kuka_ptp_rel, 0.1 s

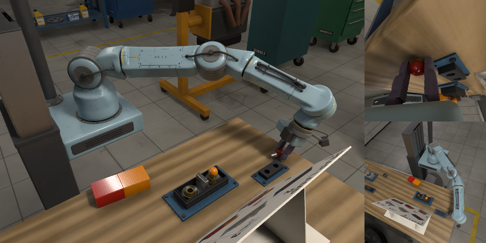R joints 40 81 -52 38 6 108 102, 429 -548 18, -29 14 -95, -43 -90 0, 23. Torso joints 510. Base. Camera -209 -874 606, 49 65 -58, 80 -60 -1

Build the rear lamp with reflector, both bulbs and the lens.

PTP_REL {A1 -1.07, A2 -2.50, A3 0.41, A4 4.68, A5 1.88, A6 -4.16, A7 -1.32}
GRIP(0.0)
